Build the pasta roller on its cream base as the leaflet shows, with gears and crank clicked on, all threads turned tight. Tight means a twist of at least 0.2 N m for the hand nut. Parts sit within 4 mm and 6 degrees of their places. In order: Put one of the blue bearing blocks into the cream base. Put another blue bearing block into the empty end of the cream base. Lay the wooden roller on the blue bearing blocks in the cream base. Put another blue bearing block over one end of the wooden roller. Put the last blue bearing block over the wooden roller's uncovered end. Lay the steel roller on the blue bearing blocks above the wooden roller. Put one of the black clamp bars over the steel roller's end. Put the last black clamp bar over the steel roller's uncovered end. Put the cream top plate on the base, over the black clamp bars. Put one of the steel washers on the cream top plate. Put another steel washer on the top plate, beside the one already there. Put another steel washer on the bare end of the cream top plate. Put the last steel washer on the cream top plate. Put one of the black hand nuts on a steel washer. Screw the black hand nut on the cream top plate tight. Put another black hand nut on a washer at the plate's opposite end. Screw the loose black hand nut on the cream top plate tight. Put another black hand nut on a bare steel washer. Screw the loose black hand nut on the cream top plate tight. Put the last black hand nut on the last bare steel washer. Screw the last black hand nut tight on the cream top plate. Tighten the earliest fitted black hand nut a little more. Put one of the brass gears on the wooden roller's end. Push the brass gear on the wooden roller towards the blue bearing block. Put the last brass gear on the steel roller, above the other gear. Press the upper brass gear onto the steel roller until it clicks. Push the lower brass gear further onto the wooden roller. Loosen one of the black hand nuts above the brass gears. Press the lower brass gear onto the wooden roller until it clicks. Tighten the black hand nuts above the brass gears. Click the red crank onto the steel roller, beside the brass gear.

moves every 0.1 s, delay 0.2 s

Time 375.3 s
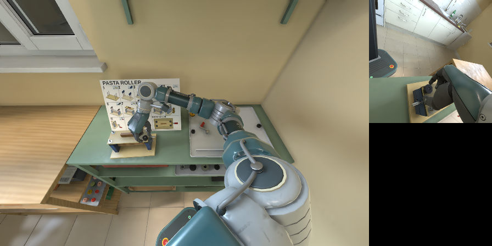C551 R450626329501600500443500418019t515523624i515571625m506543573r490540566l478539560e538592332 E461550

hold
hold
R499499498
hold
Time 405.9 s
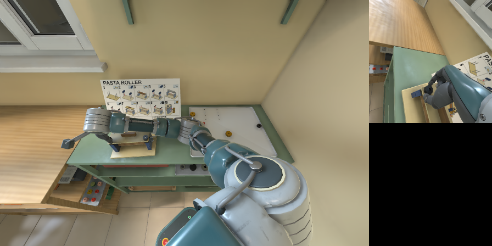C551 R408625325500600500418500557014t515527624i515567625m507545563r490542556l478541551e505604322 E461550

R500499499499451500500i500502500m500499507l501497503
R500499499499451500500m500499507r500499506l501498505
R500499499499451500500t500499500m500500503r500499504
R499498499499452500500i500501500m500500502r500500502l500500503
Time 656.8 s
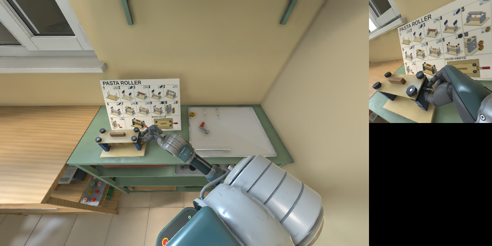C551 R446636336417556498497500600005t515532624i516561625m506544574r490540566l478539559e554637271 E461550

Rt500504500i501495500
Rt500504500i500499500
Rt500504500i500501500
Rt500504500
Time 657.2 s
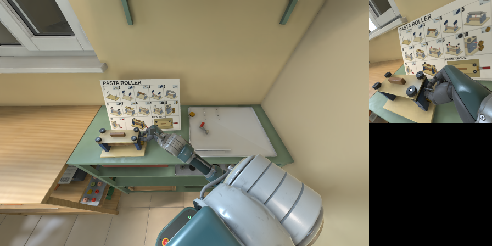C551 R446636336417556498497500600000t515537624i516557626m506544574r490540566l478539559e554637271 E461550

Rt500507497i501489496r500500499
Rt502520491i504476490m501500497r500500497l501501498
Rt502523489i505473488
Rt503525488i506473487m500500497r500500497l501501497
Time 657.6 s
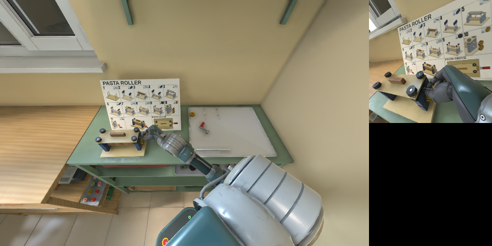C551 R446636336417556498497500600000t515540624i516556625m506544574r490540566l478539559e554637271 E461550

R504501498t502524487i505476486m500500497r500500497
R508500498t502525487i505474485m500500497l500500498
R510500499t498499502i499504501m500500504r500500504l500499504
R511499499t499499501i500499500l500499504
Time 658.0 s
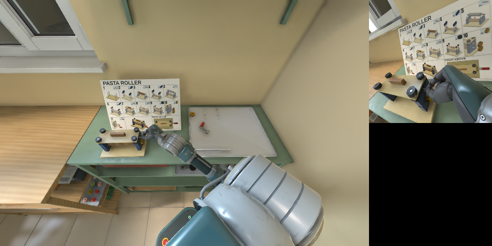C551 R447635336417555498497500600000t517544622i517552624m506544570r490540562l479540556e554637271 E461550

R512499499t500507497i501491496m500500502r499500502l500500502
R512500499t500503498i501495498r499501498l500500499
R512500499t500506498i501493498m500500498
R512499498t500507498i501493498m500500498l500500499
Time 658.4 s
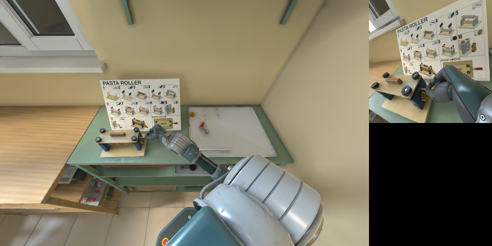C551 R452635336417556498497500600000t515543623i517552624m506544573r490540565l479539559e559635271 E461550

R510499498t501509497i502491497r500500499l500500499
R505499499t501510496i502490496
Rt501511496i502489496m500500499r500500499
Rt502512496i502488495l501500499
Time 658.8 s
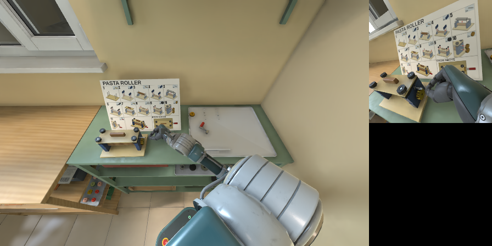C551 R456635336417556498497500600000t515542624i517552625m506544571r490541563l478539557e564633270 E461550

R498500499t501506498i501493498m500500497r500500497l501501498
R493501499t500501499i499498499m500500497l501501498
R490502499i499498499m500500497r500501498l500501498
R493502499i500498499m500500499
hold
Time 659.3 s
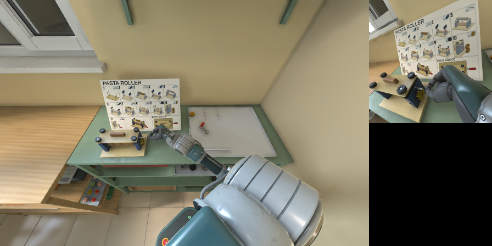C551 R455635336417556498497500600000t515541624i517552625m506544568r490541561l479540555e563634270 E461550

Rm500500501
R500499498
Rl501500501
hold
R499499498
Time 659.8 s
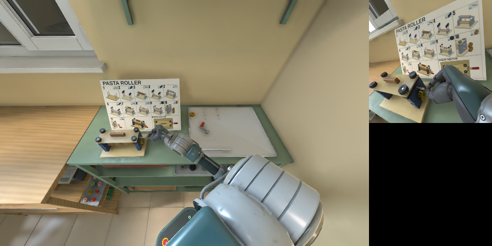C551 R453636336417556498497500600000t515541623i517553625m506544568r490541560l478541554e561634270 E461550

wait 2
R509492501501499498500
R521486505501499494500t500499500i500501500m500500501r500500501
R535483513503497486500t500489501i499512501m500500503r500499503l500500502
R543484519505495479500t500479501i498521501m500500506r500498504
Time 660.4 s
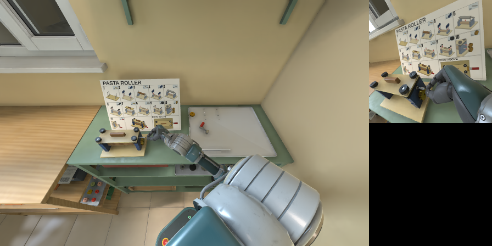C551 R455634336417556498497499600000t515541623i517553625m506544568r490541560l479541555e563634271 E461550

R547484524506494474500t500480501i498520500e541453550
R548485526506493472500m500500502r500500502l500500502
R549486527506493472500m500500501r500500502
R549487526506494472500i500502500
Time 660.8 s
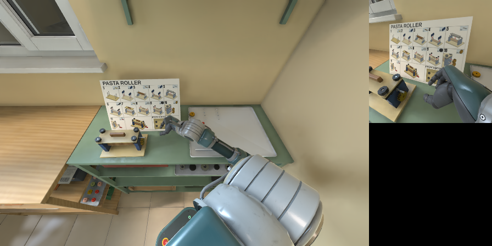C551 R472628344436577498490495599019t515523625i515571626m506544573r490540564l479541557e577620287 E461550

R547488527506494471500r500500501l500499501
R544491529506493471500
R539501535506493472500e509454522
R532512540506494473500
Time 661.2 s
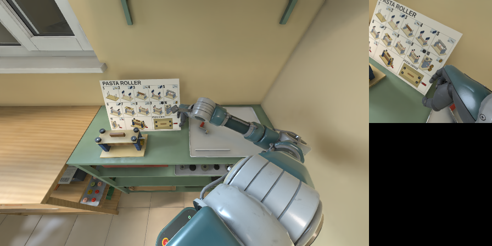C551 R494623356473596501478492597026t515518625i515576625m506544574r490540566l478540559e589597302 E461550

R523523544506495475500l501499501
R514530545506495478500
R506534543505495481500
R503533538504496484500
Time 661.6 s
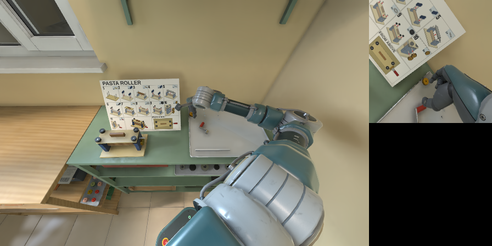C551 R510628374512599509466495594027t515518625i515576626m506544574r490540566l478539559e588583311 E461550

R501526529503497488500
R500518519503497491500
R499509509
hold
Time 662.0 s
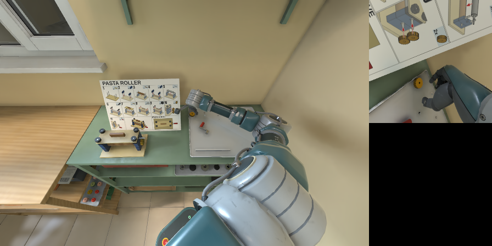C551 R513641391535592515460500592027t515518625i515576626m506544574r490540566l479539560e576594315 E461550

hold
hold
hold
hold
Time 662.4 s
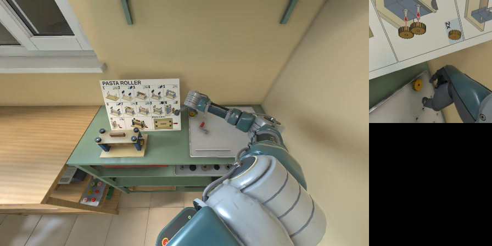C551 R513643394538591517458500591027t515518625i515576626m506544574r490540566l479539560e574596316 E461550

hold
R493508500
R488516502t500504500i500497500
R490521501t500509500i500491500
R496519500501500500500t500506500i500493500
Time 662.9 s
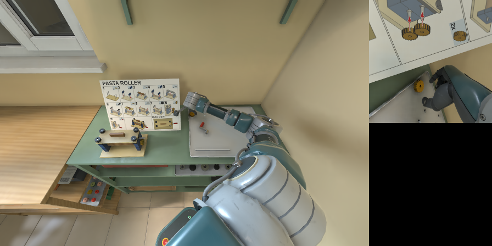C551 R511646394538591517459500591026t515518625i515576626m506544574r490540566l479539560e573598316 E461550

R500512498t501507499i501494499m500500499r500500499l500500499
Rt501509498i501492498m500500497r500500498l500500498
R500501499t501510498i501491498r500500497l500500497
Rt501509498i501490498m500500497r500500497
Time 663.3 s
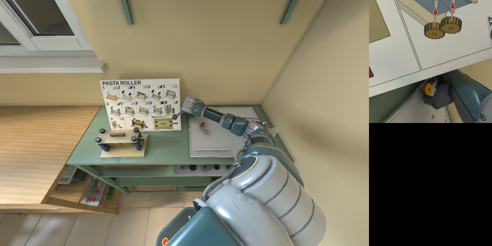C551 R510653394538591518459500591016t515526624i515569625m507544574r490540566l479539559e570602316 E461550

Rt501510498i501489498m500500497r500500497l501500497
Rt501512497i501488497m500500497r500500497
Rt502514497i502487497m500500497l501501498
Rt502515496i502486496m500500497r500501498l500501498
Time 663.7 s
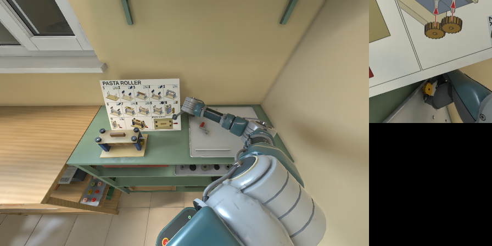C551 R510653395538591518459499591014t514526624i515567625m507544570r490540562l479539556e570602316 E461550

R500498498t502516496i503485496m500500497r500501498
R500488498t502517495i503483495m500500497r500501498l500501498
R499476496499502502500t501515496i502485496r500501498l500501498
R497471488495506510500t501513497i501487497m500501498r500501498
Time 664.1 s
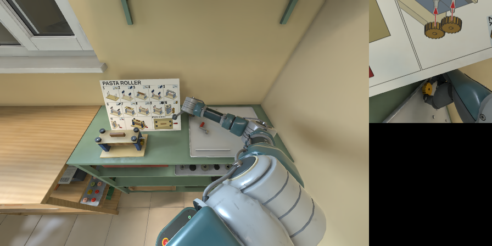C551 R510652394538591518459500591014t515527624i515567625m507544566r490540559l479540554e570602315 E461550

R496474479491509518500t501511497i501489497m500501498l500501498
R495479474488511522500t501513497i502487497r499501498
R495481473487512523500t501514496i502485496
R494482473488512524500t501516495i502483495r499501499
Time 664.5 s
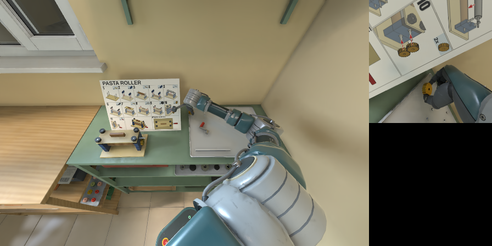C551 R508642388522597506467501595014t515527624i515568625m507545563r490541557l478541551e574598315 E461550

R494483473488512524500t501517495r500501499
R494484473487512523500
R494483473487512523500i503482495
R494484472488512523500
